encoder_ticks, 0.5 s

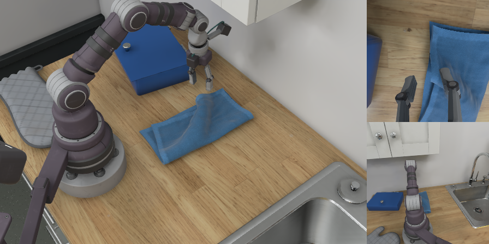R joints -42 47 7 82 6 48 -24, 227 240 80, 4 7 -100, 92 -40 1, 35. Camera 352 -636 902, -13 66 -74, 99 16 -3
1567,2577,2125,2977,2111,2589,1777,35

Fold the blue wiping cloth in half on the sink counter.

1558,2350,2094,3419,2063,2401,1546,35
